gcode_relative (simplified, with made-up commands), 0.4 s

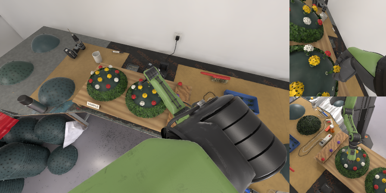R 529 -353 251, -7 -21 -98, 97 -25 -2, 23, tips 15 28 124, 24 65 126, 6 67 126, -10 40 64. Head -33 60. Camera 106 -37 939, 42 -27 -87, -54 -84 0

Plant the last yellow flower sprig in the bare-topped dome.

G91 G1 X0.2 Y0.3 Z-6.1 A0.0 B0.0 C0.5 S20.0
